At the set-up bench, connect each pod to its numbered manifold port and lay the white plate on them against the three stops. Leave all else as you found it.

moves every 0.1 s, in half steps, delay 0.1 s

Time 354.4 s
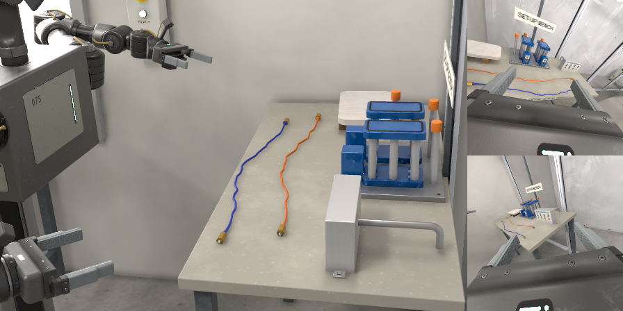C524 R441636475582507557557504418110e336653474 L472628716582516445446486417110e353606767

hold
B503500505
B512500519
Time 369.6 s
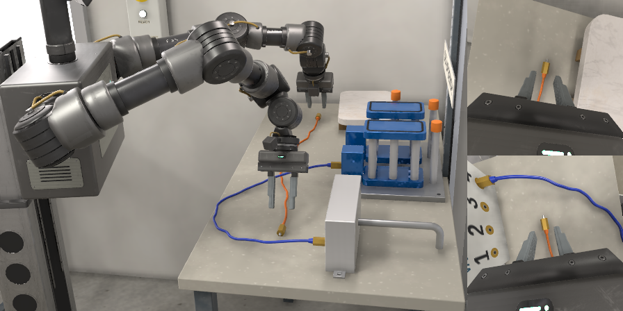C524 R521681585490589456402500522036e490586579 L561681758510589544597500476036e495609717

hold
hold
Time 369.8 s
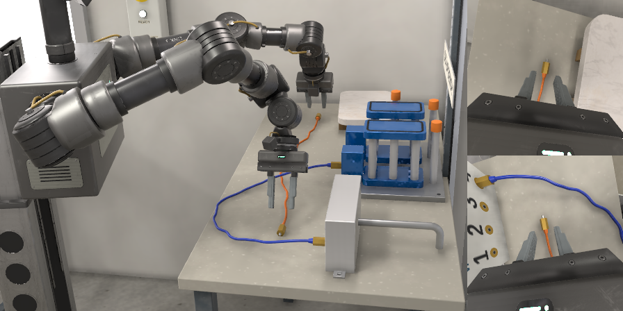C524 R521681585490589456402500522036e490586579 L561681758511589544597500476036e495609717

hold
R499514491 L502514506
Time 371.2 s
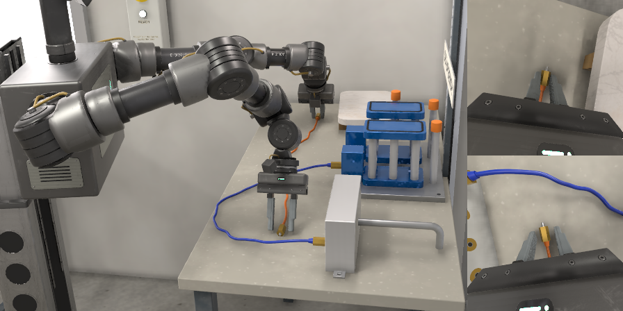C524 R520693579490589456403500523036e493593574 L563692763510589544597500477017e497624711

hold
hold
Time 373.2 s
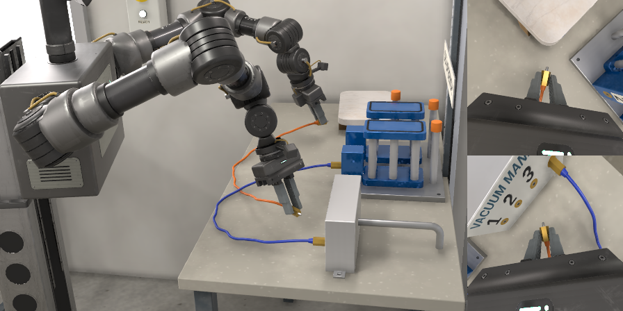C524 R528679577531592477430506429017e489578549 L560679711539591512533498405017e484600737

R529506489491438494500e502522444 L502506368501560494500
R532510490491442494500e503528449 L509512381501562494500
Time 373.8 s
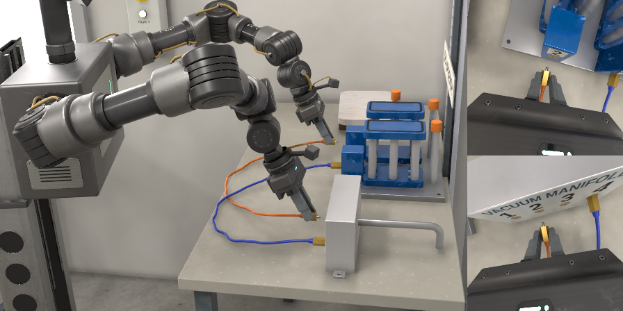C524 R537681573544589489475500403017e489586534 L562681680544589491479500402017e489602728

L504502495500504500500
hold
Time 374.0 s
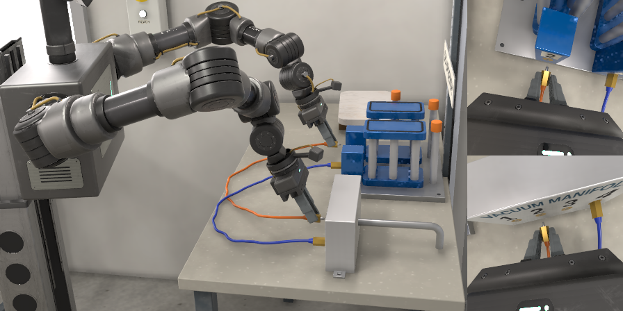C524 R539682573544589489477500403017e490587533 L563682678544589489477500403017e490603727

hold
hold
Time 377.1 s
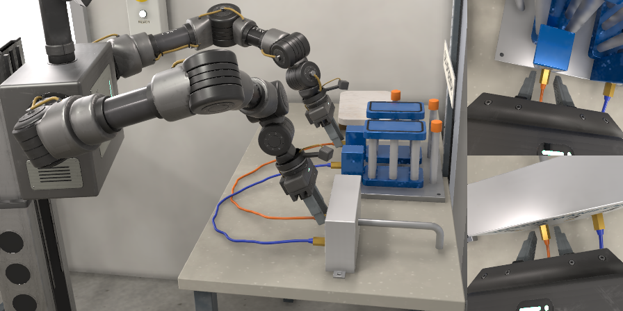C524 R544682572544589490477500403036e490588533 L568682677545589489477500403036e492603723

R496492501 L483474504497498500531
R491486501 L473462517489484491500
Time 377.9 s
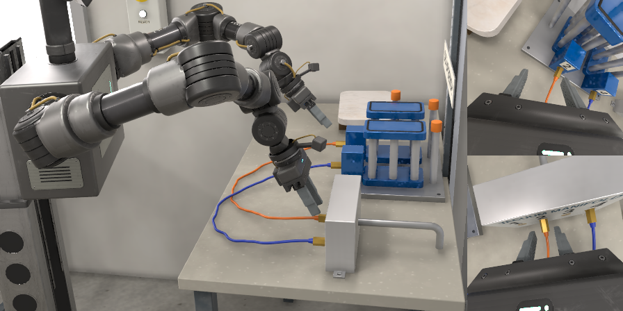C524 R540675573544589490477500403036e488583532 L560671692566574485510473404067e476607749

R467460506500500500540e483462504 L491490622452464473500
R467460506500500500540 L496492623450468474500
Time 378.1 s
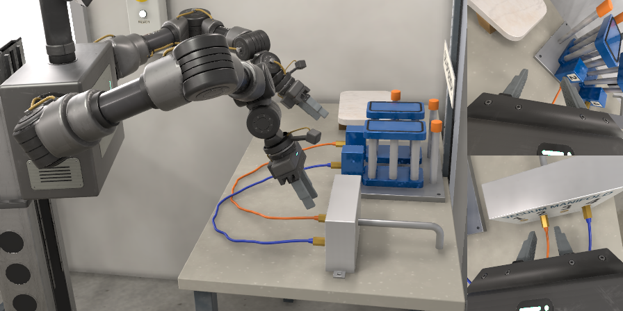C524 R537671574544589490477500403036e486580532 L559669704575565484520456413067e465612760

R467462506500500500540 L501496622450470474500
R467462506498500501540 L505502624447472474500e412540542
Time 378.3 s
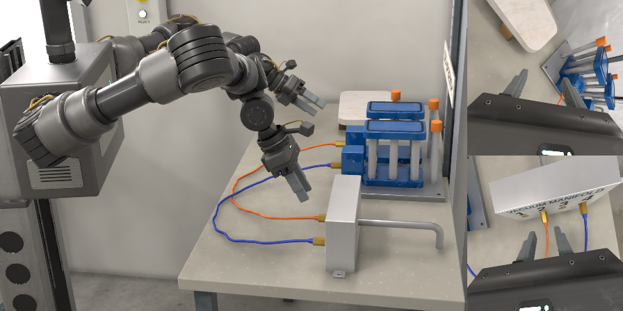C524 R533667574545589490477500403040e484576532 L558669716582555483525440424067e455618768

R467464506498500501540 L511504622444476473500e432534529
R470464506500500500540 L515510619440478471500e457534516
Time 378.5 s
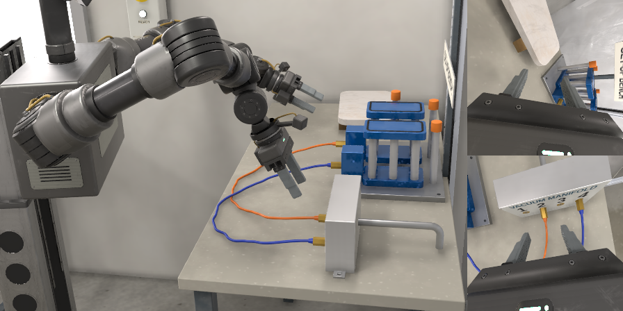C524 R530664575545589490477500403068e483573532 L559669728587545483526425439067e446622773

R472470505501500502527 L521516610438480471500
R479474505 L530524591439484472500
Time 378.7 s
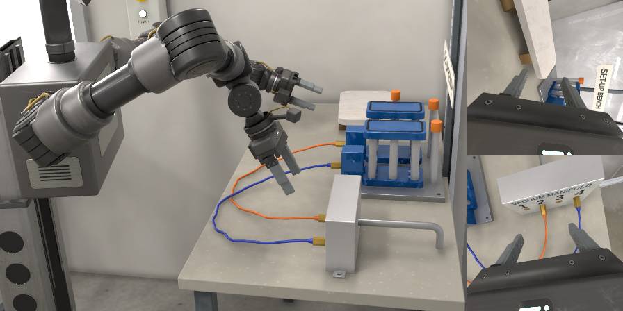C524 R527660576545589490478500403097e481570532 L561669740592533482523412458067e441625775

R483482504 L537528569444488476500
R490488503 L536530541461492483500
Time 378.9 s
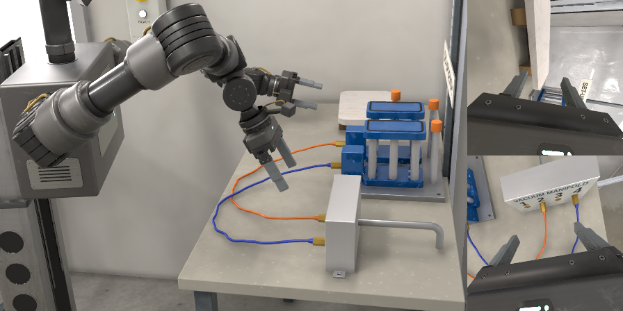C524 R525657576544589490478500403110e480567532 L563671750596521482517404479067e441629774

R493492500 L529526521478496489500
L518516505
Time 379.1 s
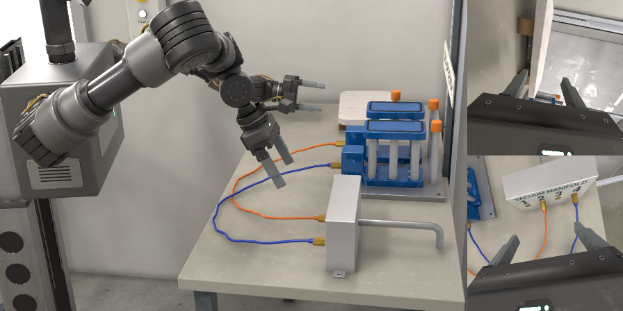C524 R523656577544589490478500403110e479566532 L567674755598512482511401494067e444635772

hold
hold
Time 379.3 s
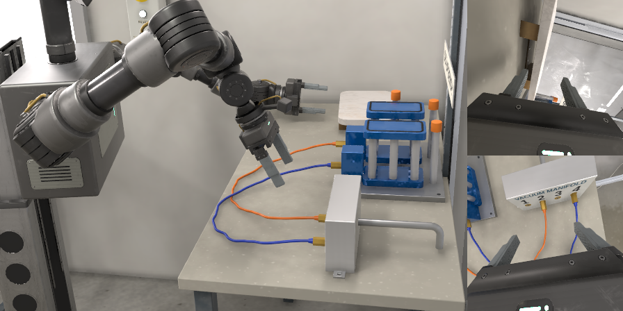C524 R523655577544589490478500403110e479566532 L569676756598509482509400498067e447638770

hold
L500500500
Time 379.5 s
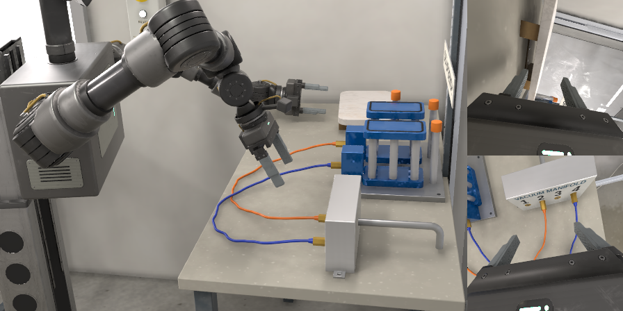C524 R523655577544589490478500403110e479566532 L569676756598509482509400498067e447638770

L502500499
L513500498
L528502495
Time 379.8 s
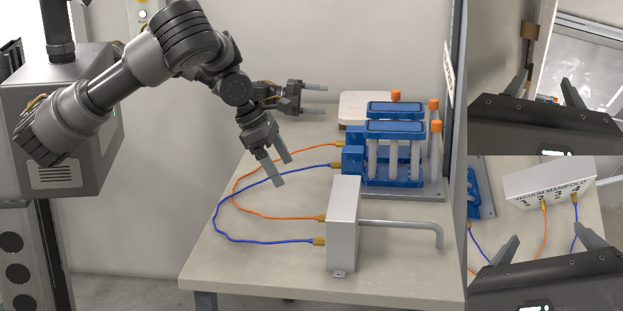C524 R523655577544589490478500403110e479566532 L569676756598509482509400498067e447638770

L547504491
R500500500 L561506489
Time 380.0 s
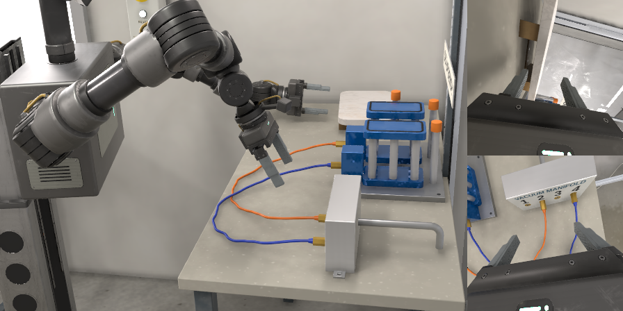C524 R523655577544589490478500403110e479566532 L572676755598509482509400498067e449639769

L570506488
L568506489
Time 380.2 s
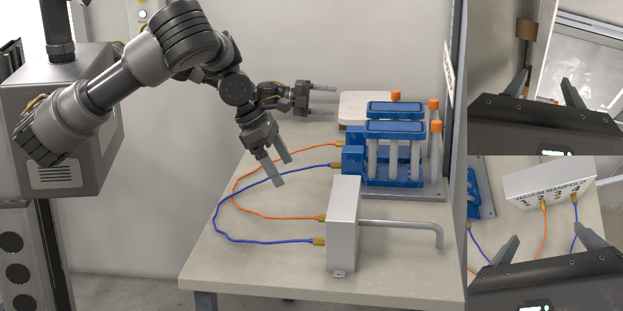C524 R523655577544589490478500403110e479566532 L578677754598509482509400498067e454640765

L568506489
L564506489
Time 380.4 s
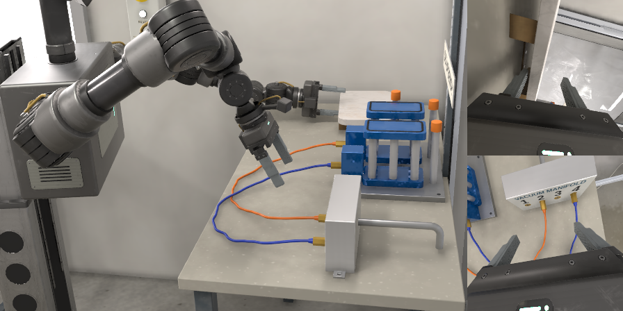C524 R523655577544589490478500403110e479566532 L584678753598509482509400498067e460643760

L552504490
L535502495
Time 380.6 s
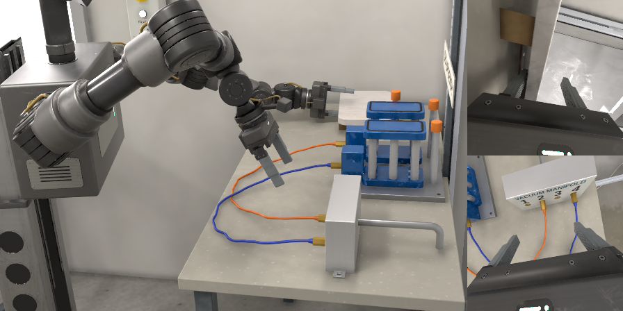C524 R523655577544589490478500403110e479566532 L591678752598509482509400498067e466645755

L518500497
hold
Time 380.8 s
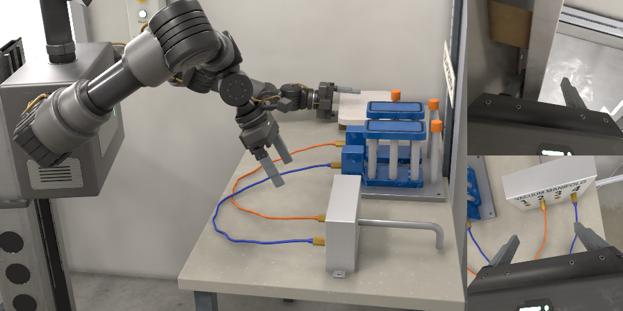C524 R523655577544589490478500403110e479566532 L595679751598509482509400498067e470647750

hold
hold
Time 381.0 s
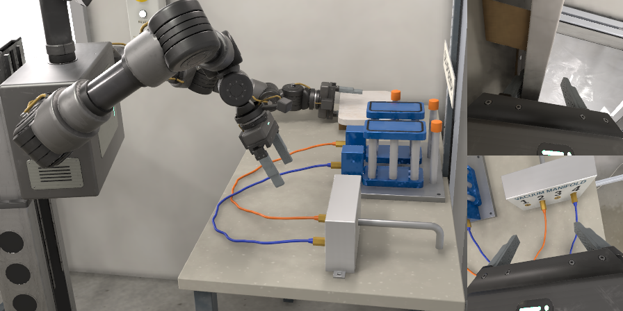C524 R523655577544589490478500403110e479566532 L596679751598509482509400498067e471647749

L500500500500500500460
L500498500500500500460
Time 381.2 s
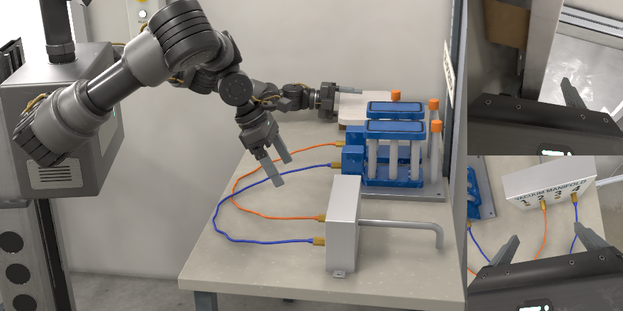C524 R523655577544589490478500403110e479566532 L596679751598509482509400498067e471647749

L500498500500500500460
L500492500500500500460
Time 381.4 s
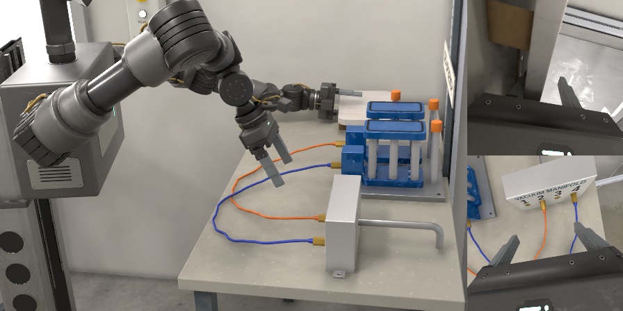C524 R523655577544589490478500403110e479566532 L596680751598510482510401498047e471647749

L500482500499498498460
hold
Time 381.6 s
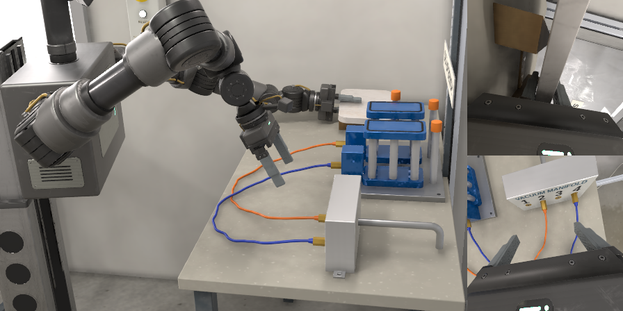C524 R523655577544589490478500403110e478566532 L596680751598510482510400498022e471648749

hold
L500488497
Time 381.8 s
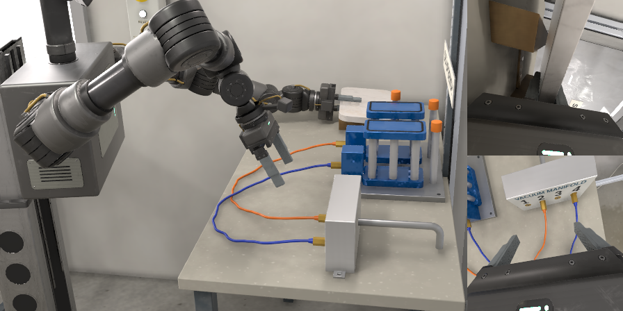C524 R523655577544589490478500403110e478566532 L596680751598509483509400498020e471648749

L499478498499500498500
L500466497499500496500
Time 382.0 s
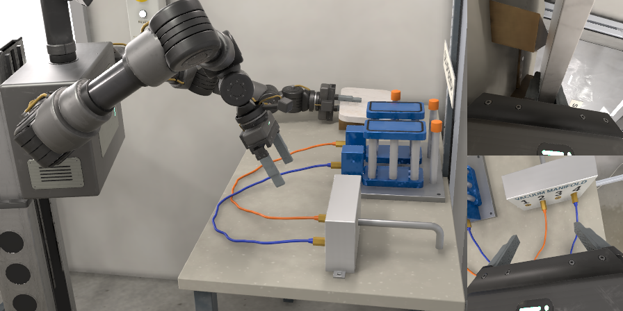C524 R523655577544589490478500403110e478566532 L596680751598509483508400498020e470648749

L500438497497500490500
L499408496496502481500e496472515
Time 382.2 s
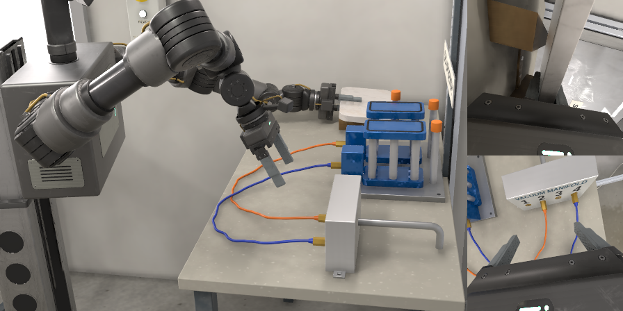C524 R524656577544589490478500403110e478566532 L596679751598510483510401498020e470647750

L497374495495502476500
L495362489498500477500
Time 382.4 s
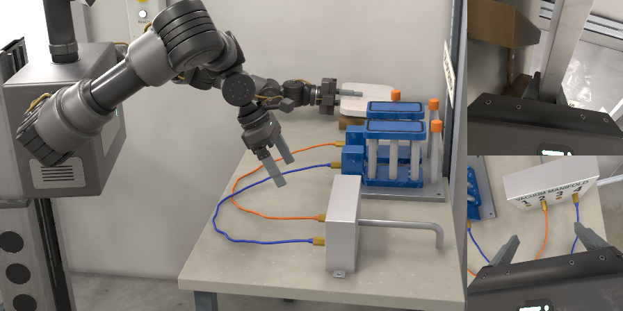C524 R524656578544589490478500403110e478566532 L597673751598507482507400499020e469644752

L495398489499500481500
L495436489
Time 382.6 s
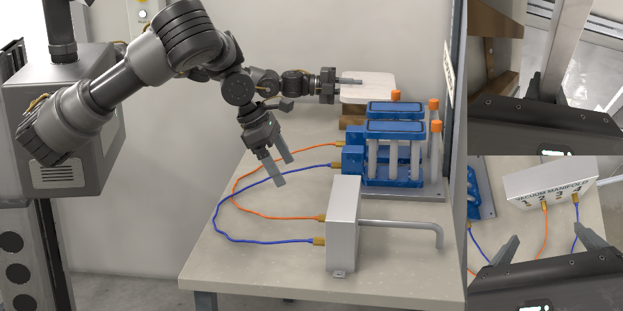C524 R524655577544589490478500403110e478566532 L596662750598504483504400499020e468638755

L496444481
L499406467497502490500
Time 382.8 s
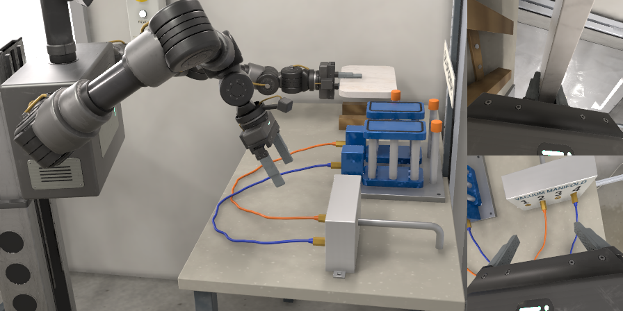C524 R523655577544589490478500403110e478566532 L596660749598503482503400500020e468637756

L496370442
L489380415
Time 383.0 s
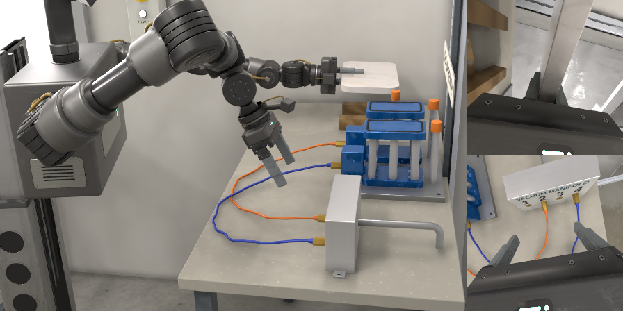C524 R524656578543589490478499403110e478566532 L597653747598503482503400500020e466633758

L489412395e510472497
L496438387499506488500
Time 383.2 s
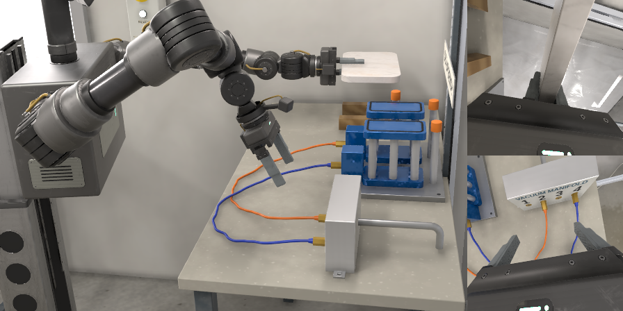C524 R523655577544589490478500403110e478566532 L595644739599502483502400500020e466629760

L498462384
L496474383499506491500
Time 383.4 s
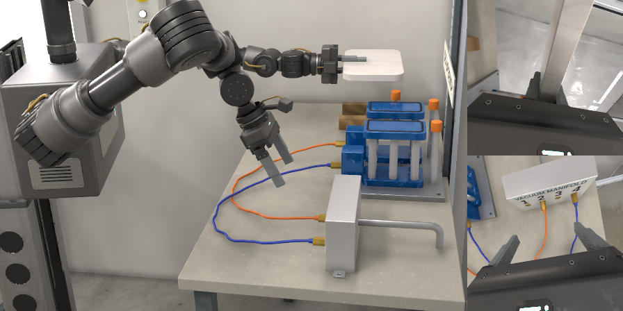C524 R524656577544589490478500403110e478566532 L596641728598502482502400500020e467626759

L493474383
L491472379498506487500e535506466
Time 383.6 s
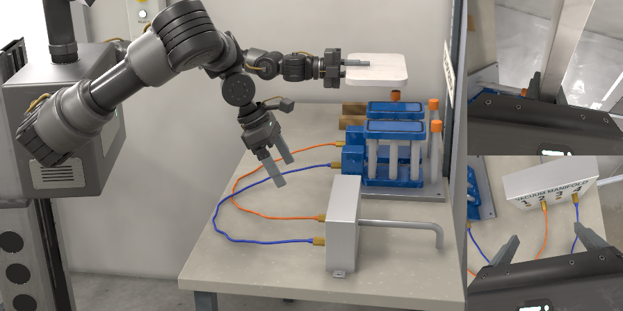C524 R524656577544589490478500403110e478566532 L596641717598503481503400499020e469626757

L492474378497508485500
L493480380
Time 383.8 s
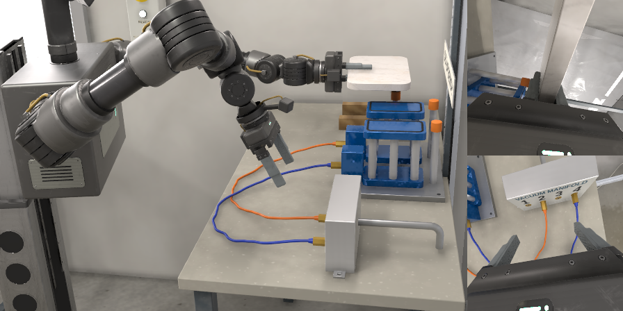C524 R524655577544589490478500403110e478566532 L595640705598501480501400499020e473627753

L494482384
L493480383497504490500
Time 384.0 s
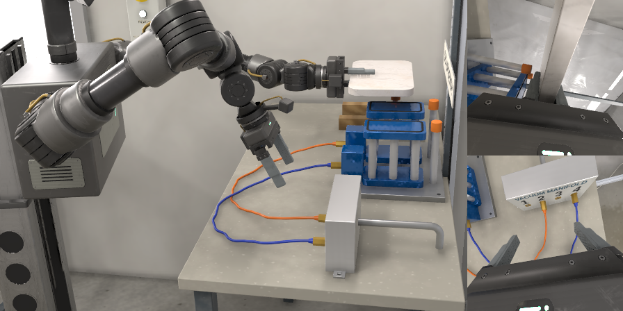C524 R524656577544589490478500403110e478566532 L595641694598501479500400500020e476627749

L492478381e541508444
L493478383
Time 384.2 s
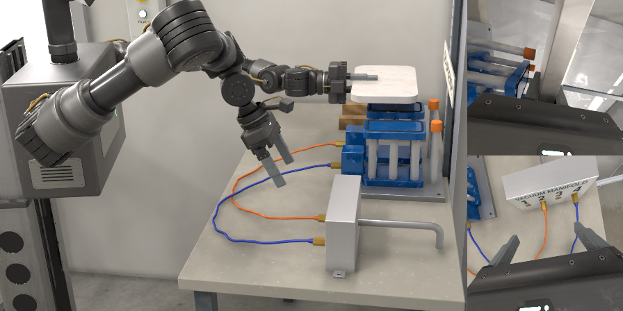C524 R524656577544589490478500403110e478566532 L595642682598501478501400500020e480629744

L491482386497504490500
L493486393
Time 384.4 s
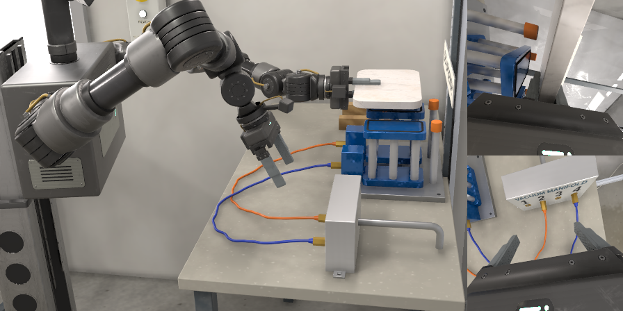C524 R524656577544589490478500403110e478566532 L594642671598500478500400500020e485629738

L493488407e532512438
L494488426
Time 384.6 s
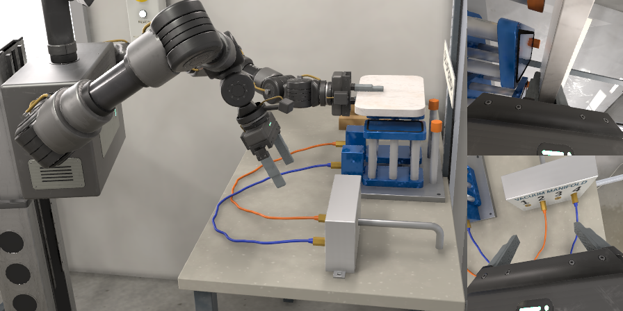C524 R524656577544589490478500403110e478566532 L594643661597500476500400500020e488631732

L492488447
L491486467
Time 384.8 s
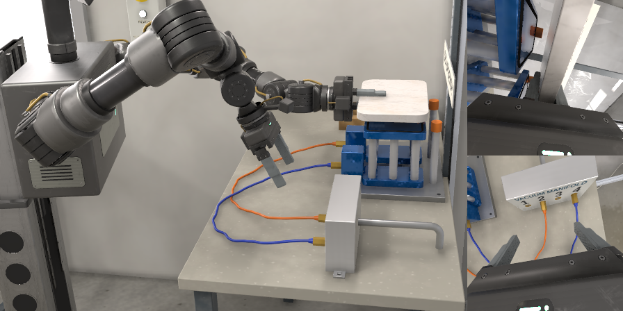C524 R524656577544589490478500403110e479566532 L594644654597500476500400500020e491631726

L492480486
hold
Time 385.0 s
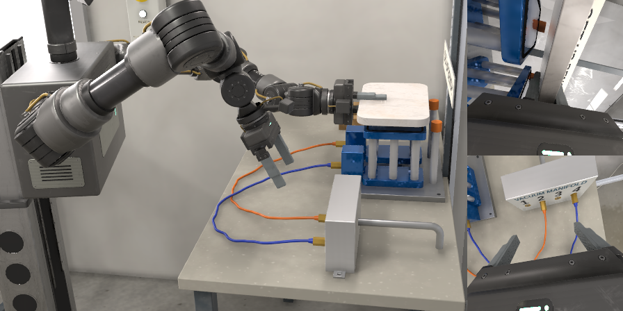C524 R524656577544589490478500403110e479566532 L594644651597500476500400500020e492633724

hold
hold
L496478498497498490500
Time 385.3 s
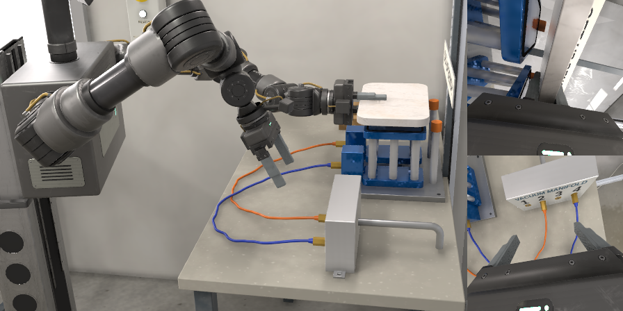C524 R524656577544589490478500403110e479566532 L594644651597500476500400500020e492633723

hold
hold
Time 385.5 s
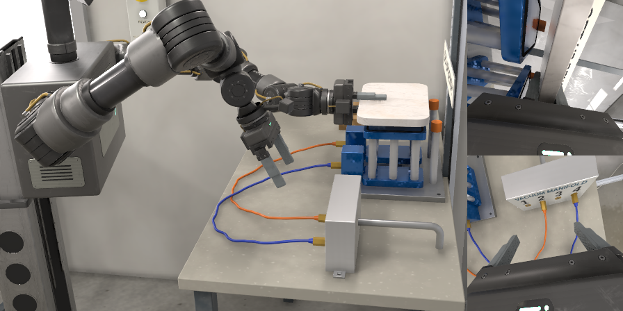C524 R524656577544589490478500403110e479566532 L594644651597500476500400500020e492633723

hold
hold
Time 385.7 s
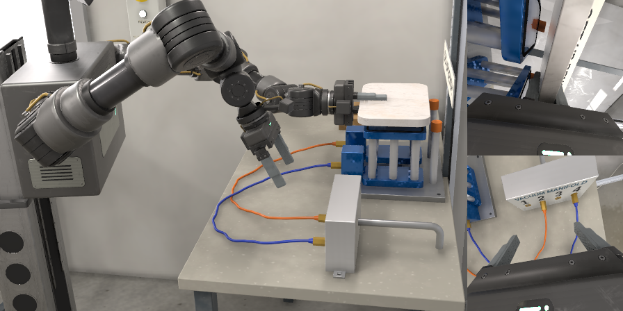C524 R524656577544589490478500403110e479566532 L594644651597500477500400500020e492633723

L494482502
L494488502
L496500505
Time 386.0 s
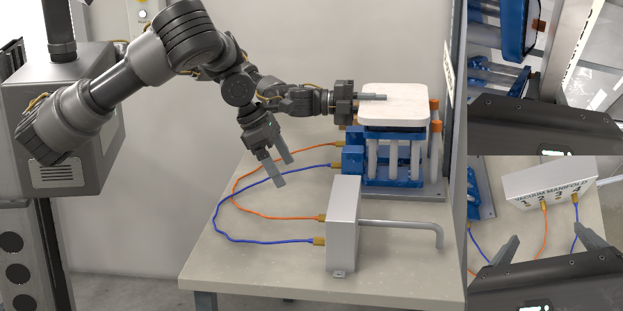C524 R524656577544589490478500403110e479566532 L594644651597500477500400500020e492633723

L500504507
L503500510497498492500
